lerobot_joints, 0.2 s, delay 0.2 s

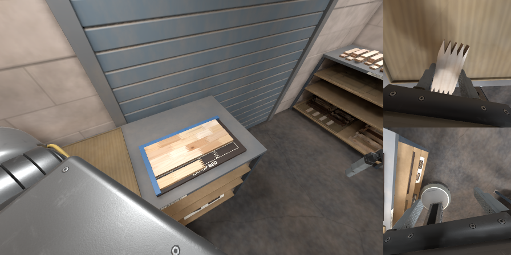R joints 120 42 -122 108 -73 18 152, 506 -330 339, 0 0 -100, 0 -100 0, 110. L joints -17 92 -111 117 41 -20 -66, -75 547 70, 0 1 -100, 66 -75 -1, 47. Torso joints 905. Base. Head 29 49. Camera 119 38 748, 58 32 -75, 48 -88 0
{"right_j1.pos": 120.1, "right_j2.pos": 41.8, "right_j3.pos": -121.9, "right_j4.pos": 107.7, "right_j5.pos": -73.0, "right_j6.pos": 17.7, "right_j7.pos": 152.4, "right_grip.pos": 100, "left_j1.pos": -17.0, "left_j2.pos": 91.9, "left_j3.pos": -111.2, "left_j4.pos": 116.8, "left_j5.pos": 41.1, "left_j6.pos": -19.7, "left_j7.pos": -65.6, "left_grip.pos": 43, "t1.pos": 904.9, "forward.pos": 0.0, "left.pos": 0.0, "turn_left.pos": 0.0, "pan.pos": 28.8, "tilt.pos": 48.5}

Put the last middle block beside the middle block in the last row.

{"right_j1.pos": 120.1, "right_j2.pos": 41.8, "right_j3.pos": -121.9, "right_j4.pos": 107.7, "right_j5.pos": -72.9, "right_j6.pos": 17.7, "right_j7.pos": 152.3, "right_grip.pos": 100, "left_j1.pos": -8.7, "left_j2.pos": 94.4, "left_j3.pos": -99.1, "left_j4.pos": 130.2, "left_j5.pos": 21.6, "left_j6.pos": -34.0, "left_j7.pos": -72.6, "left_grip.pos": 30, "t1.pos": 904.9, "forward.pos": -0.1, "left.pos": 0.0, "turn_left.pos": 0.0, "pan.pos": 28.8, "tilt.pos": 48.5}
